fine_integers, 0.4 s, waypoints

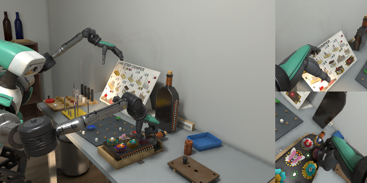R 682 -301 68, 0 0 -100, 87 49 0, 6, tips 17 32 107, 18 62 108, 7 44 73, -10 41 63, -21 39 58. L 666 265 296, 20 -31 -93, -98 -4 -19, 96, tips 15 12 123, 21 -106 124, 4 -106 125, -13 -107 122, -28 -104 102. Base. Camera 354 -1146 555, 31 90 -30, 95 -31 4
68178,-30089,6825,-15799,-27154,-43,610,1710,3194,10660,1773,6230,10824,675,4378,7269,-952,4099,6346,-2135,3895,5840,66568,26469,29580,21400,-21124,5580,9600,1509,1201,12308,2107,-10566,12423,399,-10620,12530,-1252,-10690,12154,-2812,-10438,10221,0,0,0

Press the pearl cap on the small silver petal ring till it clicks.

68213,-30089,7512,-15799,-27155,-38,606,1704,3153,10657,1790,6150,10812,579,4375,7370,-952,3997,6576,-2117,3892,5875,66561,26480,29582,21400,-21124,5581,9600,1509,1201,12308,2107,-10566,12423,400,-10620,12530,-1251,-10690,12154,-2812,-10438,10221,-11,-3,0
